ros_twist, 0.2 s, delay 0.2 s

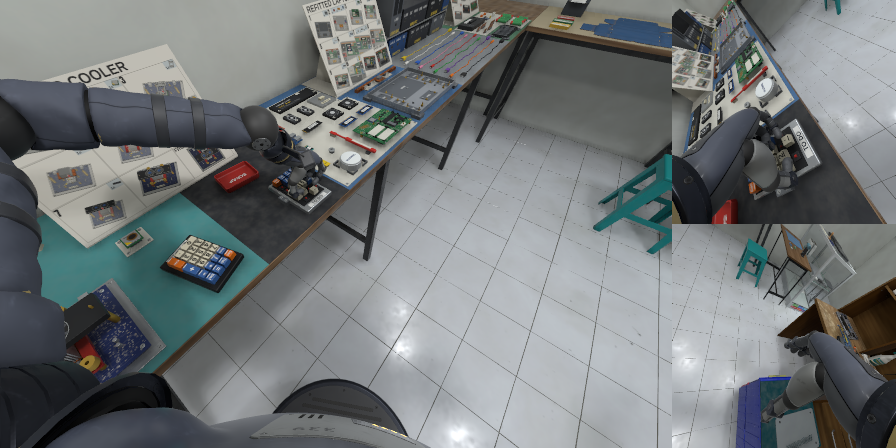R 109 -700 1007, 0 0 -100, 53 -85 0, 96, tips 15 -12 123, 21 106 124, 4 106 125, -13 107 122, -28 104 102. L 572 154 887, -7 5 -100, -86 50 8, 20, tips 17 -22 107, 17 -71 108, 7 -44 69, -10 -41 61, -22 -40 54. Base. Camera 125 12 1335, 61 10 -78, 16 -99 0

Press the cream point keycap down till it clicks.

right_twist: {linear: {x: 0.000, y: 0.000, z: 0.000}, angular: {x: 0.00, y: 0.00, z: 0.00}}
right_gripper: {position: 0.096}
right_thumb: {thumb_x: 0.000, thumb_y: 0.000, thumb_z: 0.000}
right_index: {index_x: 0.000, index_y: 0.000, index_z: 0.000}
right_middle: {middle_x: 0.000, middle_y: 0.000, middle_z: 0.000}
right_ring: {ring_x: 0.000, ring_y: 0.000, ring_z: 0.000}
right_little: {little_x: 0.000, little_y: 0.000, little_z: 0.000}
left_twist: {linear: {x: 0.000, y: 0.000, z: 0.000}, angular: {x: 0.00, y: 0.00, z: 0.00}}
left_gripper: {position: 0.023}
left_thumb: {thumb_x: 0.000, thumb_y: 0.000, thumb_z: 0.000}
left_index: {index_x: 0.000, index_y: 0.000, index_z: 0.000}
left_middle: {middle_x: 0.000, middle_y: 0.000, middle_z: 0.000}
left_ring: {ring_x: 0.000, ring_y: 0.000, ring_z: 0.006}
left_little: {little_x: 0.001, little_y: -0.002, little_z: 0.005}
cmd_vel: {linear: {x: 0.000, y: 0.000}, angular: {z: 0.00}}
